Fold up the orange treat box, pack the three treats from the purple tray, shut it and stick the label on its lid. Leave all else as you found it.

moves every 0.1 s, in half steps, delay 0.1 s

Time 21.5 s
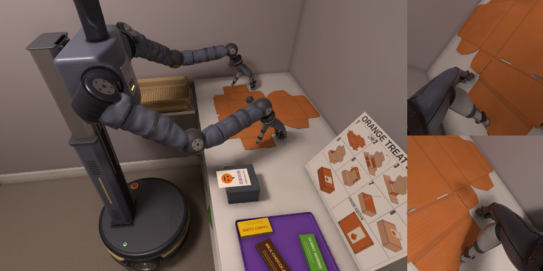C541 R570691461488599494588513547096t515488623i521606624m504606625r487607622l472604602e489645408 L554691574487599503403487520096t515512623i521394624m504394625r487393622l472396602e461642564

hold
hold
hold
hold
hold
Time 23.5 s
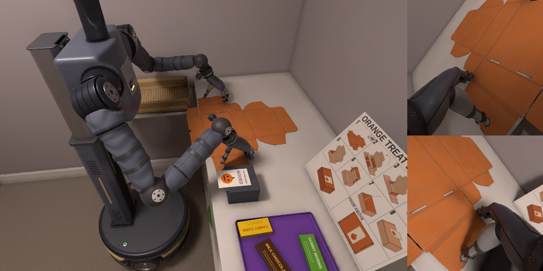C541 R528691430488599494589514543096t515488623i521606624m504607625r487607622l472604602e459662370 L511691540486599503404486524096t515512623i521394624m504394626r487393622l472396602e422652572

R452502462 L461500493m501501500
R459502478m500498501 L483488505
R468500494 L505472509
R487488506m500497501 L508452506m499499500
R507472510 L500442503
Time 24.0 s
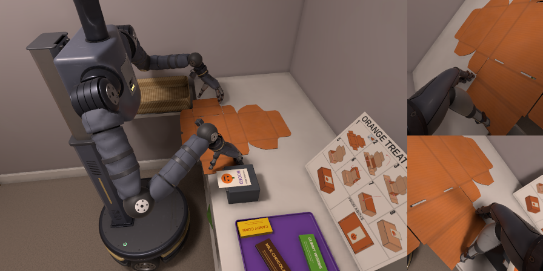C541 R517691424488599494589514543096t515488623i521606624m504606626r487607622l472604602e449662360 L506687539486599503404485524096t515512623i521394624m505395626r487393622l472396602e417650574

R507450507m500500499e535486500 L496460501
R498442504m500501499e534480490
R496462501m500502500
R499486499
hold
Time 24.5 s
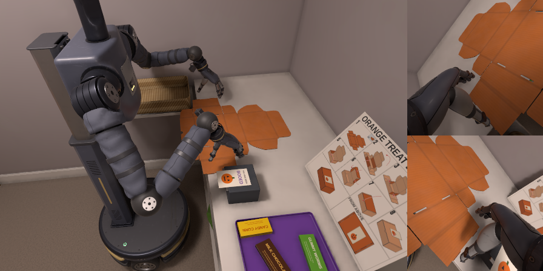C541 R517680425487599493589514543096t515488623i521606624m504606625r487607622l472604602e455659360 L505680540485599503404485524096t515512623i521394624m504394626r487393622l472396602e419648577

R500500500
hold
Lt517492502i501493497m500496499
Lt548461497i502480490m500485497r499493498l499498499
Lt559431480i504471482m500473492r498479491l496494496
Lt538411460i505469476m500465484r496474486l492488490
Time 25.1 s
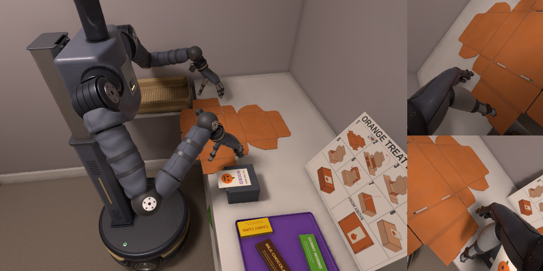C541 R517680425487599493589515543096t515488623i521606624m504607626r487607622l472604602e455659360 L505680540485599503404485524094t548492624i522383619m504384624r487389621l471395602e419648577

Lt497418454m500470482r496473481l491486487
Lt478447468m501484488r497483486l492487486
Lt482478487m501491492r499489490l495491490
Lt489493497i500497496m500496495r499495495
hold
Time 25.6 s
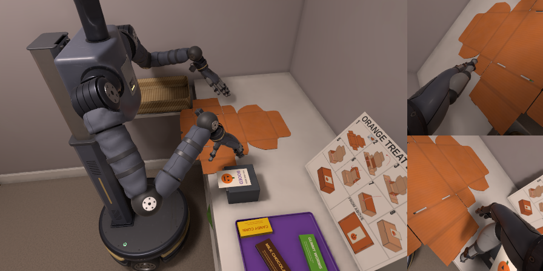C541 R517680425487599493589515543096t515488623i521606624m504607626r487607622l472604602e455659360 L505680540485599503404485524030t559398576i526359600m505348604r483356599l461380589e419648577

Rt517508502i501507497m500503499r500501500
Rt548539497i502518491m500515497r499508497l499502499 Lm500499499
Rt559569480i504531480m500527492r498521491l496506496
Rt538589460i505530477m500535484r497526486l492512490 Lt500499499
Rt497582454m500527484r496527481l491514487
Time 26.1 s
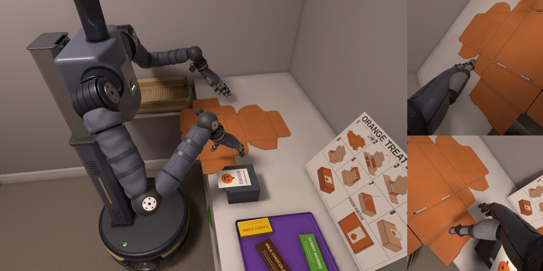C541 R517680425487599493589515543078t571535614i524629611m504627621r486621616l470608600e455659360 L505680540485599503404485524029t555397575i526359600m504347601r482355598l461380588e419648577

Rt479553468m500519485l492513486
Rt482523486m501510491r498510491l495509490 Lt500500499
Rt489507496i500504496r499504495 Lt501500500
R496504501501500499500 Lt501500500
R474528513508496488500t497501500i500503496
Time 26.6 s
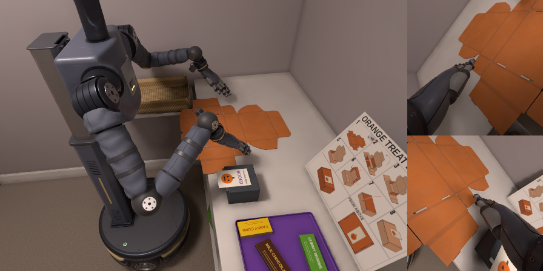C541 R517680425487599494589514543029t557603575i526640601m505653602r482644598l461620589e455659360 L505680540485599503404485524028t556396574i526359600m504347602r482355598l461379588e419648577

R449556525512492475500i500503496 Lt499500500
R436568528516490470500
R438566530517490468500i501504495
R449560527515490472500
R462554521512492481500
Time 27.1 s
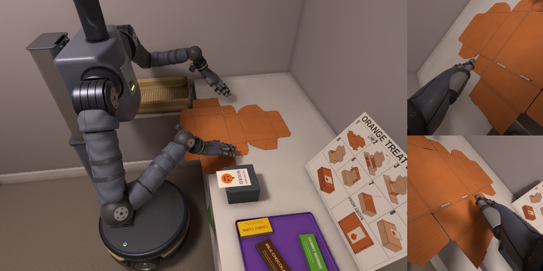C541 R505695432510599506586488550029t555603575i527642599m505654602r482644597l461621588e433662355 L505680540485599503404485524028t555396574i526359600m504347602r482355598l461379588e419648577

R477544513506496489500
R487534506
R489520502 Ll499498497
R487510501
R486498502m500501498
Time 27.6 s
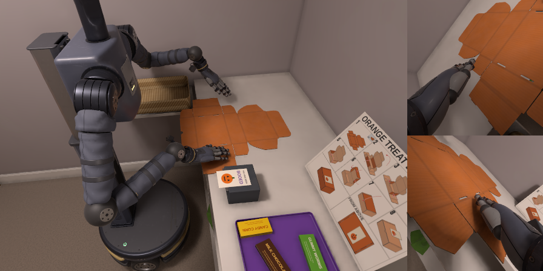C541 R499704435517598510583480552030t555603575i527643598m505654602r482644597l461621588e420663355 L505680540485599503404485524028t555396574i526359600m504347602r482355598l460379588e419648577

R484488504
R486472505i500502497m500499500
R488460508m500499501
R491472505
R497490503i500502498
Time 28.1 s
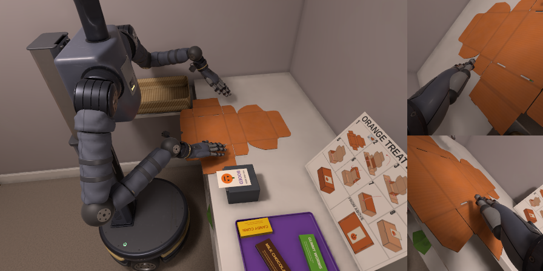C541 R496698436517598511583480551030t555603575i527643598m505653601r482644597l461621588e418663355 L505680540485599503404485524028t555396574i526359600m504347602r482355598l460379588e419648577

Rl499502497
Ri500502497
R500502500i500501498
R499514499500500503500i500499500l500502497
R496528498498500504500i500499501
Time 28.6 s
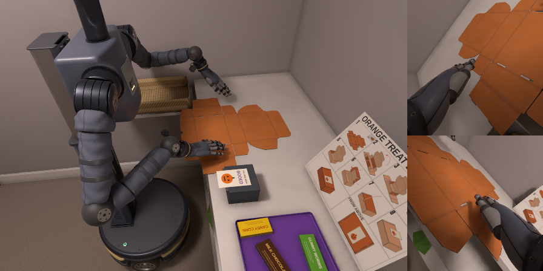C541 R496698436517598510583480551031t555603575i527645596m505653602r482644597l460621588e418663355 L505680540485599503404485524028t555396574i526359600m504347602r482355598l460379588e419648577

R493536498497500503500
R494534500497500503500
R497524500
R496514498r500501500
R494512500m500498503r500501500
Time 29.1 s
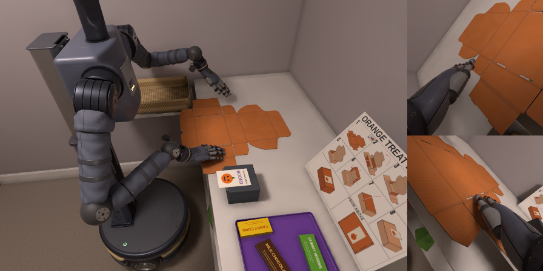C541 R494705436516598509584481552032t555603575i527645595m504656598r482646596l461621588e417663356 L505680540485599503404485524028t555396574i526359600m504347602r482355598l460379588e419648577

R492510500i500498502r500499502
R486506499 Ll500498497
R484506501i500497504m501495506r501499502
Ri501497504m502495507
Rm502494507r501498502
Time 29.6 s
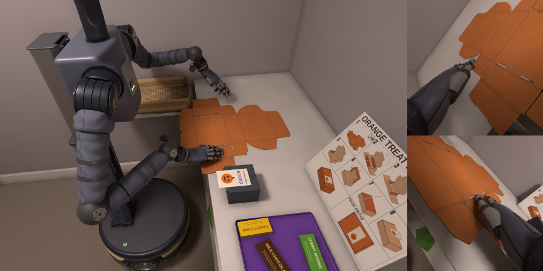C541 R492705436516598510584481551033t555603575i526645595m503657597r482647595l461621588e414663356 L505680540485599503404485524028t555396574i526359600m504347602r482355598l461379588e419648577

Ri501496505m502492509r501497504
Rm502492509
R493506498r501497503 L501502504499502499500
R486490499497500506500m502492509r501498501 L514516528496512490500
R480472502 L527530554492524483500
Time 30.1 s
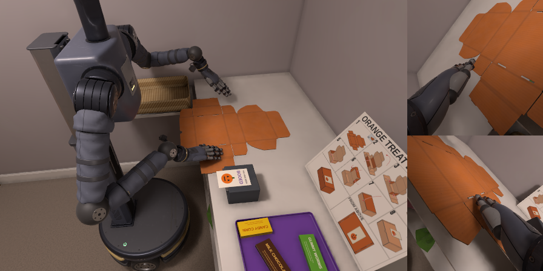C541 R492705436517598510584481551031t555603575i527643597m504655600r482645598l461621588e414663356 L506681540487599502405486526028t555396574i526359600m504347602r482355598l461379588e418648577

R468466510498496504500i500499500m502494507 L532536568490528480500
R457468518500492503500i500501498m501499500r500501499 L535538568490528480500e489498502
R441480527500486500500i500502497m499504496 L540538561491528478500e505508493
R428490536501480499500m499505494r500501499 L543538553490526477500e520514487
R422494539501476499500m499504496 L549538539488526478500e541522479
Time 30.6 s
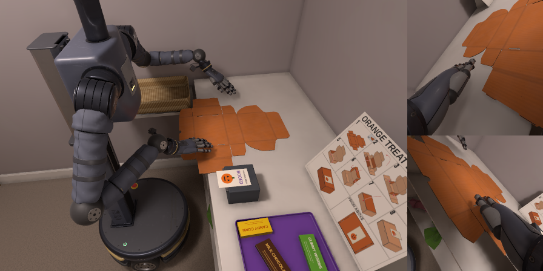C541 R480698441515598510580482557028t555603575i527643597m505651605r483644598l461621588e410662355 L516691557505600494414507550028t555396574i526359600m504347602r482355598l461379588e415646578

R422496539501476499500 L556540522488528481500e559530470
R430500536500478500500 L564540504487528482500
R440504533500480503500 L567542490487528482500
R461514522497488506500 L567540485487528482500
R483524511492496510500 L564536485485526484500
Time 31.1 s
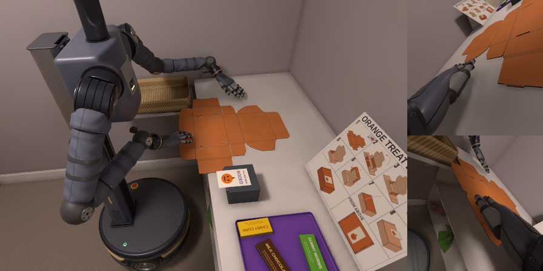C541 R461698451512598513567482572030t555603575i527643597m505653602r483645597l461621588e404660355 L533702559519596478433529568028t555396574i526359600m504347602r482355598l461379588e432653569

R494530505488498511500 L542524489491516490500
R498532504488500511500 L515510492499506496500
R499520501493500507500 L504504472500506497500
R497508500 L510506442497512497500
Rm500499501 L516508426496514498500
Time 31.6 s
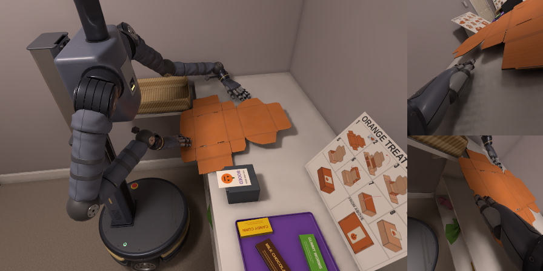C541 R459704452505600505567493574030t555603575i527643597m504654601r483645597l461621588e405663359 L541706553522592469444538574028t555396574i526359600m504347602r482355598l461379588e448653562

L518508424496514498500
L516506423496516498500
R500498503m499498502 L515504427497514497500
R512480519506508495500 L509502454499508499500
R525460539513516488500 L504500483
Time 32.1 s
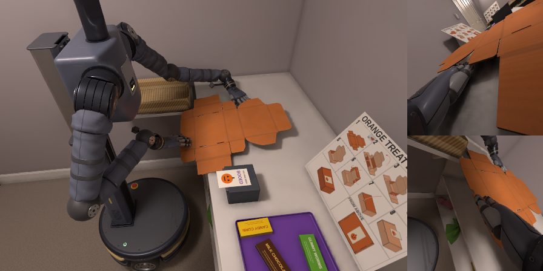C541 R460704452505600506567492574030t555603575i527643597m504653602r483645597l461621587e405663359 L546707533519591463455542579028t555396574i526359600m504347602r482355598l461379588e455656554

R540466558513518485500l499502497
R552484572509520486500m500501499e500538589
R559496576508520490500
R562500576506518492500
R562502576506518492500
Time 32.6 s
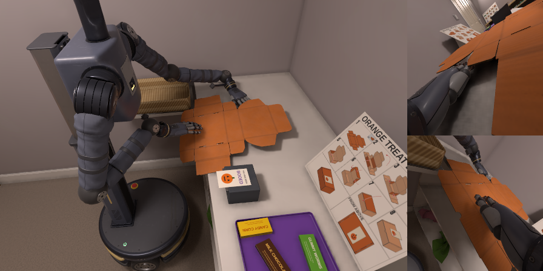C541 R473698470518598513578478559030t555603575i527643597m504653602r483645597l460621588e403672379 L546707532519591463456542579028t555396574i526359600m504347602r482355598l461379587e455656553

R555504572506518492500 Ll499498497
R537520550505512493500
R520536525502506496500 L500500500
R508548506
R500550500501500499500
